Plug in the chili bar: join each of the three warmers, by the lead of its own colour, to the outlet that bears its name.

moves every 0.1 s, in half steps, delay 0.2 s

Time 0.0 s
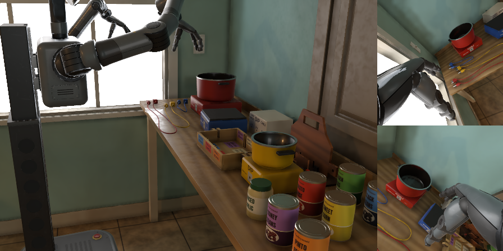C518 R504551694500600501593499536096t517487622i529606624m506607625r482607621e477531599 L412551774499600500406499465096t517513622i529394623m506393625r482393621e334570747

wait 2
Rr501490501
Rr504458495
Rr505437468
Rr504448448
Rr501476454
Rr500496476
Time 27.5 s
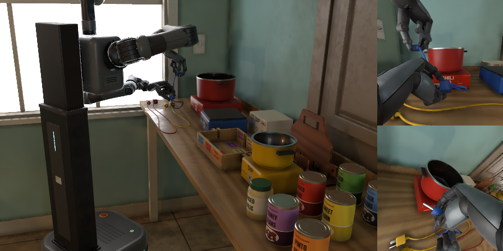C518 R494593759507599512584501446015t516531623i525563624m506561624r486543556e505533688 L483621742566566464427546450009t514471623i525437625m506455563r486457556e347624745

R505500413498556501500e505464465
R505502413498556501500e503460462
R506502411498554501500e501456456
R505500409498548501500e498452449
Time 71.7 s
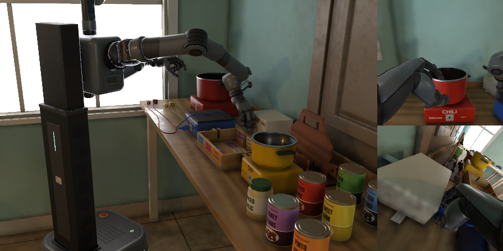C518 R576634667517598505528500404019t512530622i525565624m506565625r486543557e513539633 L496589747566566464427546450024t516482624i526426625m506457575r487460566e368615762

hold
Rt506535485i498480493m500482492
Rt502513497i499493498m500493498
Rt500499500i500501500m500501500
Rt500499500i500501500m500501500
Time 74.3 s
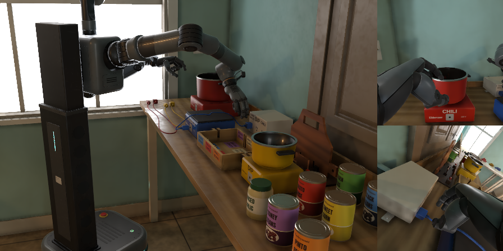C518 R568621665517598505529500404031t516523623i526571625m506571624r487540567e508534623 L495590748565567464426544450022t517480624i526428625m506457575r487460566e367614764

L477558568493504525500m500500501
L475566575493506529500
L475570580492506532500
L477570579491504530500
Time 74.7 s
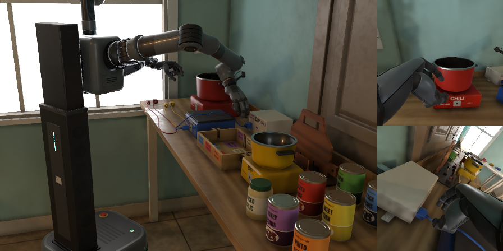C518 R568621665517598505529500404031t516523623i526571625m506571624r487540567e508534623 L490603762550576458417527450020t517479623i526428624m506456575r487460567e361607773

L476570577491504530500
L475568575491506530500
L478562572493506529500
L481554562493504525500
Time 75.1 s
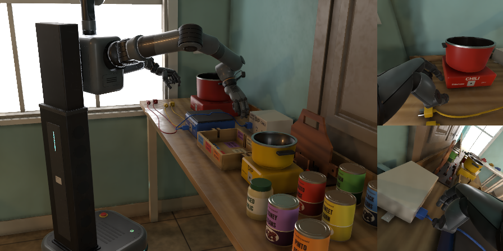C518 R568621665517598505529500404031t516523623i526571625m506571624r487540567e508534623 L484618779530582451412504453021t517480623i526428625m506456575r487460567e359599780

L485540543496502517500
L491524525498502512500
L496510512
hold
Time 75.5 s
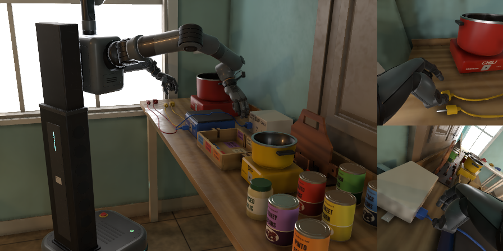C518 R568621665517598505529500404031t516523623i526571625m506571624r487540567e508534623 L481627789518583447411491455021t517480623i526428625m506456575r487460567e362595783

hold
hold
L500510496500498500500
L501522491
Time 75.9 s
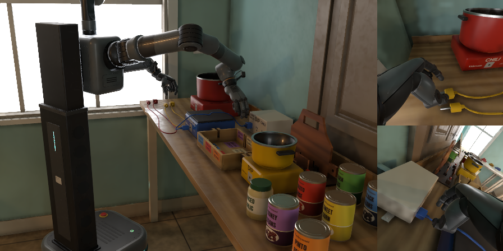C518 R568621665517598505529500404031t516523623i526571625m506571624r487540567e508534623 L480628790517583447411489455021t517480623i526428625m506456575r487460567e363595783

L504536488
L505542487500498500500
L504542488
L502536490
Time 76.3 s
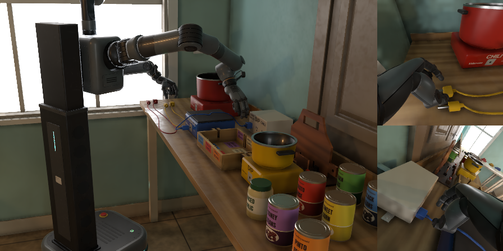C518 R568621665517598505529500404031t516523623i526571625m506571624r487540567e508534623 L481636787518583447412489454021t517480623i526428625m506456575r487460567e363598781

L501524493
L500514496
hold
hold
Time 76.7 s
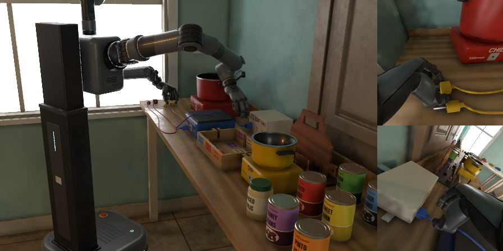C518 R568621665517598505529500404031t516523623i526571625m506571624r487540567e508534623 L482640785518583447412489454021t517480623i526428625m506456575r487460567e363600779

hold
Lt500498500i500501500
Lt500495500i500504500
hold
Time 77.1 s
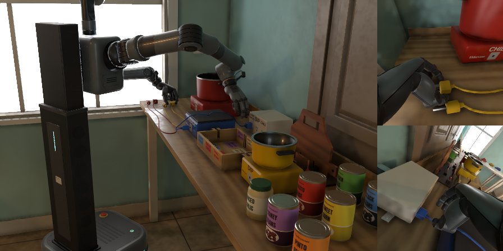C518 R568621665517598505529500404031t516523623i526571625m506571624r487540567e508534623 L482640786518583447412489454021t517480623i526428625m506456575r487460567e363600779

Lt500496500i500504500
Lt500496500i500504500
hold
Lt500496500i500504500
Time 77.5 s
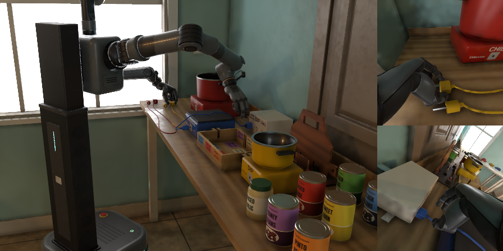C518 R568621665517598505529500404031t516523623i526571625m506571624r487540567e508534623 L482640786518583447412489454013t517474623i525433625m506456575r487460567e363600779

Lt501489497i499510497m500500499r500500499
Lt503476492i498523491m500500497r500500497
Lt504464484i497534482
Lt505466485i497533483m500500497r500500497
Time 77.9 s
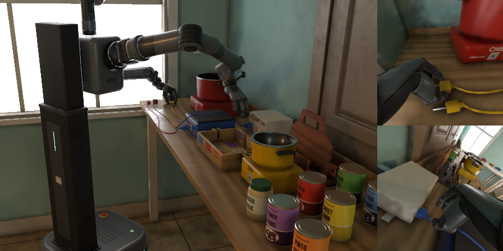C518 R568621665517598505529500404031t516523623i526571625m506571624r487540567e508534623 L482640786518583447412489454010t516472623i525435624m506456574r487460566e363600779

L500492500t507465485i497534482m500500497r500500497
L500482500m500500497r500500497
L500466500t511467485i497534482m500500497r500500497
L500456500
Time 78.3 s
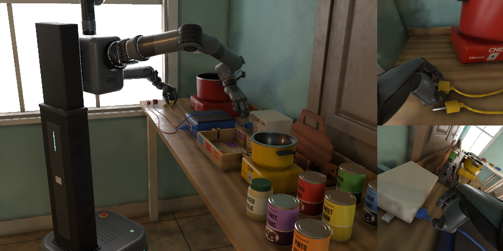C518 R568621665517598505529500404031t516523623i526571625m506571624r487540567e508534623 L482639785518583447412489454007t511470622i525436624m506456570r487459562e363600779

L500458500t512466485m500500497r500500497
L500470500
L500484500
Lt513466485m500500497r500499498
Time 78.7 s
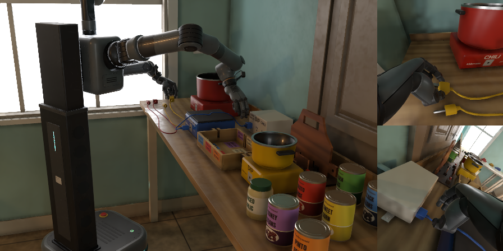C518 R568621665517598505529500404031t516523623i526571625m506571624r487540567e508534623 L482630786518583448412490454007t511470622i525436624m506456566r487459558e363597781

hold
hold
R495494509503498501500t500498500i500501500m500502500 L500496489496502495500m500499499r500498499
R490486522503494503500t500496500i500503500m500504500 L501494476494506490500
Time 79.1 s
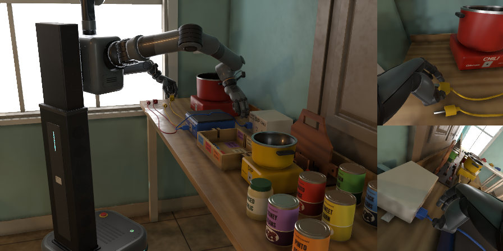C518 R568621665517598505529500404031t516523623i526571625m506571624r487540567e508534623 L482630786518583447412489454008t513470623i525436624m506456564r487459557e363597781

R480476541506488504500 L501490456492510482500
R472466557511482506500m500502500 L500484439489514474500t512465484
R464458569515478509500 L500482422486520467500
R461456577515474509500 L502478412484522461500
